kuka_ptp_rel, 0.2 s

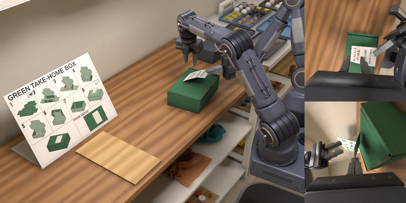R joints 7 23 3 135 120 54 -78, 458 -64 126, 66 74 -13, -17 -2 -98, 0. L joints -29 43 -3 60 -3 78 -59, 539 -34 175, 2 -26 -97, -100 -6 0, 30. Torso joints 392. Base. Camera -158 1454 1065, 43 -71 -56, -86 -51 -1

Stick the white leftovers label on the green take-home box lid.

R: GRIP(0.0)
